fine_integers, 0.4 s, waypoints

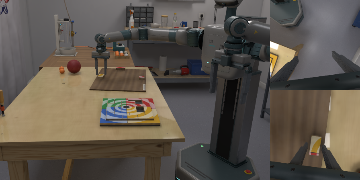R 500 -757 46, -1 0 -100, 76 -65 -1, 53. L 603 425 259, 0 0 -100, 0 100 0, 128. Base. Camera 1484 1032 620, -56 -76 -33, -81 58 2
50009,-75737,4552,-28524,-13050,143,5292,60268,42512,25902,14,-31398,-17,12800,0,0,0

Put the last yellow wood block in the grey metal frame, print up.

50043,-75783,3763,-28517,-13046,129,2592,60262,42529,25897,15,-31399,-5,12800,1,1,0
